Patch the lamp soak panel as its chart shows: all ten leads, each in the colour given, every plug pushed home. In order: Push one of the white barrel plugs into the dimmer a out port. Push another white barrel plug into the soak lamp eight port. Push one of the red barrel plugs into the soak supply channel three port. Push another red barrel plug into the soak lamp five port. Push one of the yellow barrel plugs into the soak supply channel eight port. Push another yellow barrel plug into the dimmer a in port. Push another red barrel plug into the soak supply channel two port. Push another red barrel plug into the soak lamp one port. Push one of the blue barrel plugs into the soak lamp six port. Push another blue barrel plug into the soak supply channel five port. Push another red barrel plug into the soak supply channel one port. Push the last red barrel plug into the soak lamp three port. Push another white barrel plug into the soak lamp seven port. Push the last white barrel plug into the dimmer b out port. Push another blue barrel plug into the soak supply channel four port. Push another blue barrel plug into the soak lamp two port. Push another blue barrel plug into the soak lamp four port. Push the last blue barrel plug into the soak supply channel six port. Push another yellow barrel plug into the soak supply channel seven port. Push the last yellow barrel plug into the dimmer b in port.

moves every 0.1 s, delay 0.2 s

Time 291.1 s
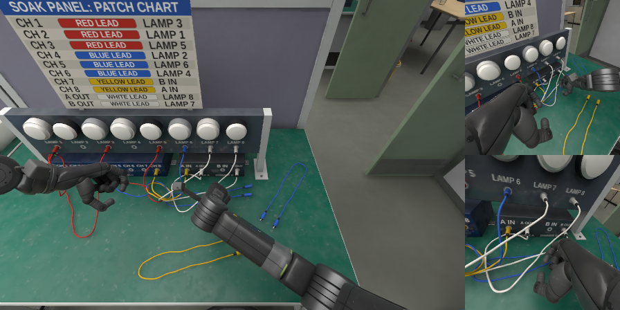C547 R478663344464591519547500588009t517530606i518564607m506543574r490540566l478539559e550628268 L431616317546587479469494405013t518473607i517434608m507456575r490460566l478461559e363557238 E500547

hold
hold
R495506496e498498503
R490513493500501500500e497496507
R492518494e499495509
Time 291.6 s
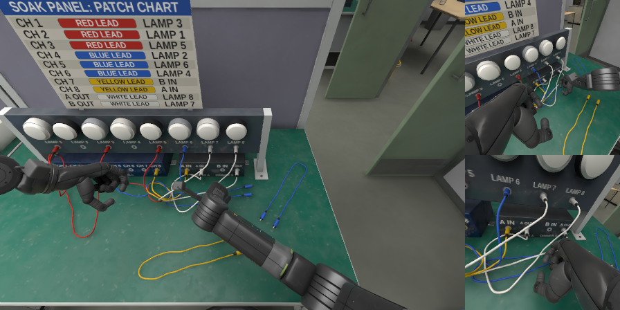C547 R478663344464591519547500588009t517530606i518564607m506543574r490540566l478539559e550628268 L431616317546587479469494405013t518473607i517434608m507456575r490460566l478461559e363557238 E500547

R498519497e503495509
R503515502e504496507
R505509507
R507504511
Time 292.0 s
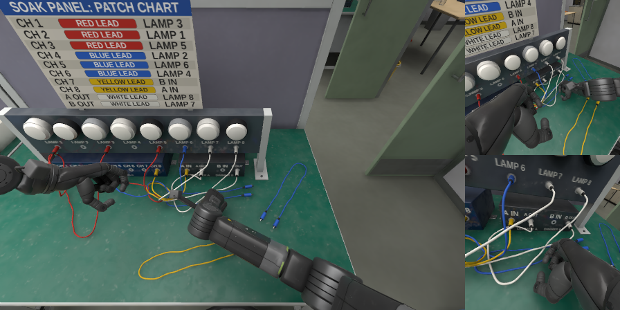C547 R475670342464591519547500588009t517530606i518564607m506543574r490540566l478539559e550626271 L431616317546587479469494405013t518473607i517434608m507456575r490460566l478461559e363557238 E500547

R508501512
R507501511
R506502509
R503505505
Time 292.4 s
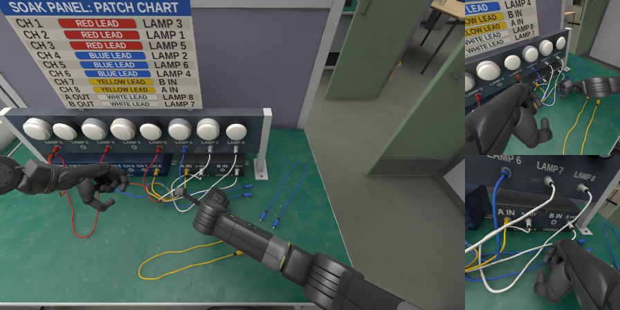C547 R477672346464591519547500588009t517530606i518564607m506543574r490540566l478539559e551625273 L431616317546587479469494405013t518473607i517434608m507456575r490460566l478461559e363557238 E500547

R502506501
R501504499
Ri500500501
hold
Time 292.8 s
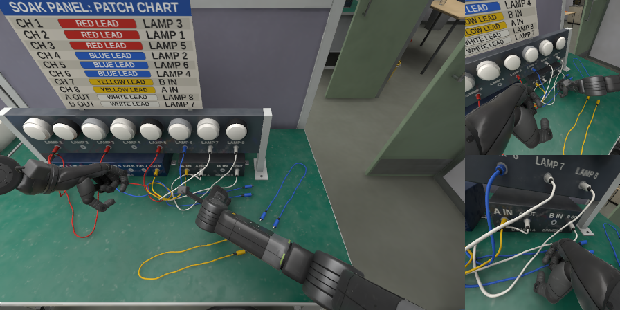C547 R478674348464591519547500588008t518530606i518564607m506543574r490540566l478539559e551625274 L431616317546587479469494405013t518473607i517434608m507456575r490460566l478461559e363557238 E500547

R501503499t500499501
hold
Rt500502501i500498501
Rt499504501i500495501
Rt500504500
Rt500504500i501495500
Ri501495500
Ri500495500
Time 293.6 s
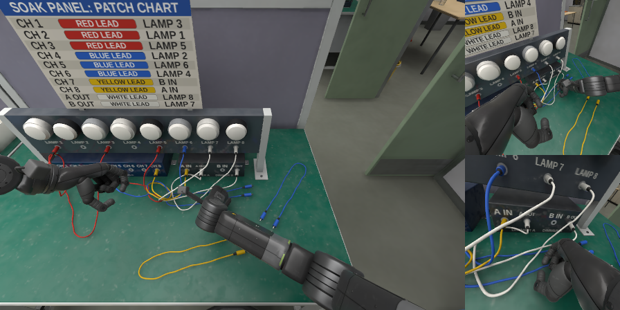C547 R478674349464591520547500588004t518533606i518560608m506543574r490540566l478539559e551625274 L431616317546587479469494405013t518473607i517434608m507456575r490460566l478461559e363557239 E500547

Rt499502500i500495500
Rt499502500i500496500
Rt499503500i500496500
Rt499503501i500496500
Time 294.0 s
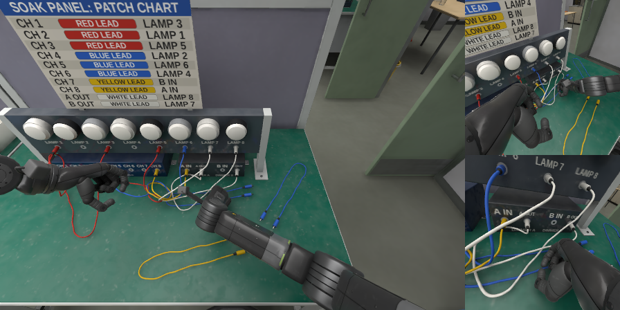C547 R478674349464591520547500588000t518536606i519554608m506543574r490540566l478539559e551625274 L431616317546587479469494405013t518473607i517434608m507456575r490460566l478461559e363557238 E500547

Rt499504500
Rt499504500i501496499
Rt500504497i501495497
Rt501512493i503488492m500500498r500501498l501500498
